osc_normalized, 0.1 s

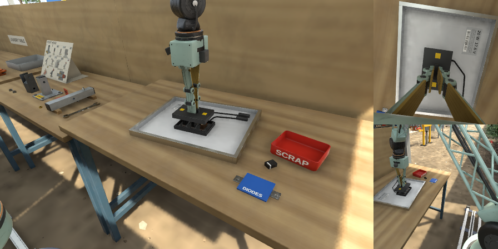R 734 -399 93, 0 0 -100, 99 15 0, 10. Camera 131 -850 457, 67 54 -51, 60 -80 -7

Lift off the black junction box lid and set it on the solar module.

[0.070, 0.102, 0.000, 0.000, 0.000, 0.000, 1.00]
